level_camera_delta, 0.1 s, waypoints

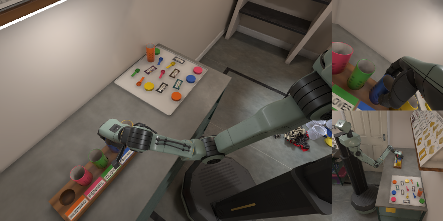R -203 714 314, -14 98 10, -79 -17 59, 53, tips 19 18 149, 31 89 150, 8 89 150, -14 52 68. Base. Camera 822, 3 83 56, 100 -4 0

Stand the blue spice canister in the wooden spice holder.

R501500500500500500505t500497500i500503500m500503500r500499500 B500500500
